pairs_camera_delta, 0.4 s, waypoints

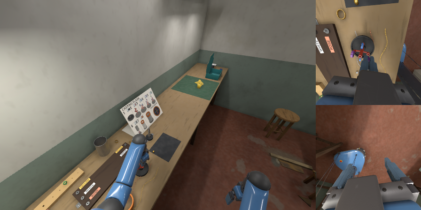R 408 489 667, 0 80 60, 100 1 -1, 94. L -99 373 839, 0 81 59, 68 43 -59, 6. Base. Camera 911, 0 -80 -60

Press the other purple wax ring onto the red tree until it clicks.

R: position x=+0 y=+0 z=+0 | L: position x=+0 y=+13 z=+10 grip=-6 | base forward=+0 left=+0 turn_left=+0.0
